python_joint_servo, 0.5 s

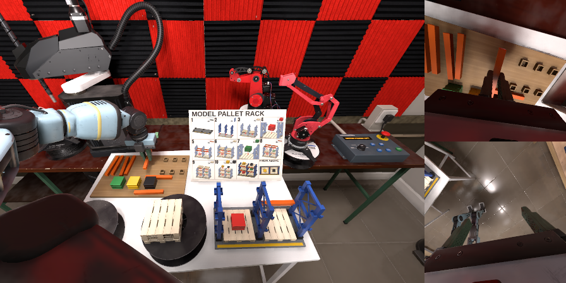R joints 111 87 -65 127 -77 107 -138, 338 -409 312, 0 -1 -100, 0 -100 1, 110. L joints 110 64 -110 73 95 -66 38, 515 532 64, 1 1 -100, 50 -87 0, 12. Torso joints 429. Base. Head 27 40. Camera 177 39 599, 68 35 -64, 45 -89 0
right.servo_j([1.938, 1.516, -1.140, 2.222, -1.343, 1.873, -2.403])
right.gripper.move(0.110)
left.servo_j([1.917, 1.116, -1.916, 1.268, 1.650, -1.156, 0.669])
left.gripper.move(0.012)
torso.move(0.429)
base.move(0.000, 0.000, 0.000)
head.move(0.470, 0.699)

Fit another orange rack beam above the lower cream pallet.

right.servo_j([1.939, 1.516, -1.139, 2.221, -1.342, 1.874, -2.403])
left.servo_j([2.061, 1.118, -1.912, 1.669, 1.499, -1.296, 0.797])
left.gripper.move(0.008)
